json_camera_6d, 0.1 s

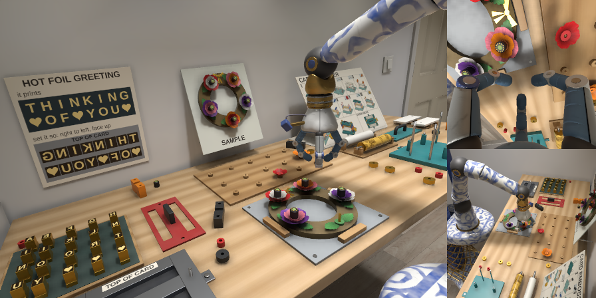R 250 37 664, 9 94 32, 29 -33 90, 35, tips 0 -25 133, 22 13 132, -22 13 132. Base. Camera 344, -9 -94 -32
{"arm": {"position": [0.250, 0.037, 0.664], "rotation": [-0.951, -0.009, 0.308, 0.293, -0.329, 0.898], "gripper": 0.035, "thumb": [0.000, -0.025, 0.133], "index": [0.022, 0.013, 0.132], "middle": [-0.022, 0.013, 0.132]}, "base": [0.000, 0.000, 0.000]}

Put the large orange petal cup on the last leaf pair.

{"arm": {"position": [0.255, 0.020, 0.715], "rotation": [-0.961, -0.001, 0.275, 0.259, -0.337, 0.905], "gripper": 0.035, "thumb": [0.000, -0.026, 0.133], "index": [0.022, 0.013, 0.132], "middle": [-0.022, 0.013, 0.132]}, "base": [0.000, 0.000, 0.000]}
